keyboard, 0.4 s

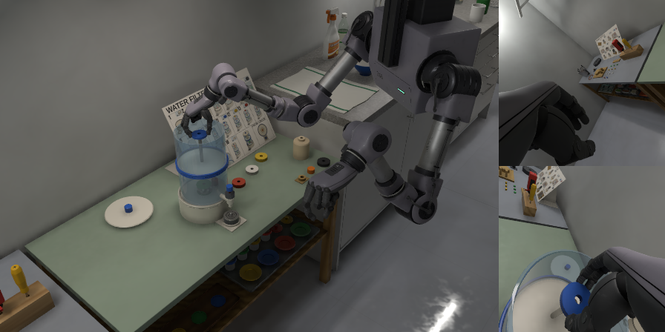R -201 904 1518, 2 100 -3, -100 2 -6, 47, tips 15 15 124, 23 77 125, 5 77 125, -12 42 56, -28 40 51. L 148 808 953, -15 93 -33, 91 26 32, 24, tips 15 -27 124, 22 -67 126, 5 -66 125, -11 -40 66, -27 -38 59. Base. Camera 1245, -2 57 82, 100 3 0

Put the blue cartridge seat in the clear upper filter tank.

R> f31 x15
